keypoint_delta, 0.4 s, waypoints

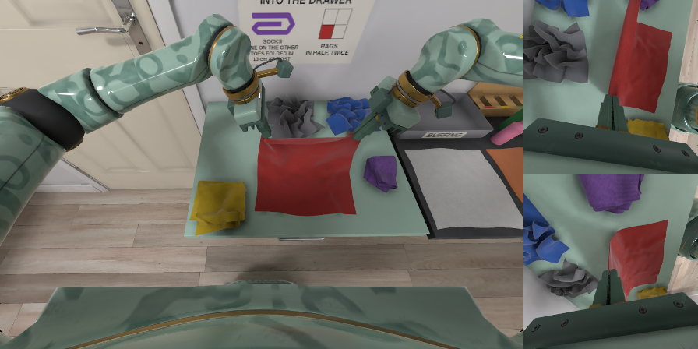R 239 376 329, -33 94 2, -3 1 -100, 2. L 11 373 336, 35 94 2, -3 3 -100, 1. Base. Head 0 60. Camera 1272, 0 87 50, 100 0 0

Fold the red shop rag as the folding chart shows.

R499516451501496519500500528 L499517452501500530500497520 B500500500 E500500
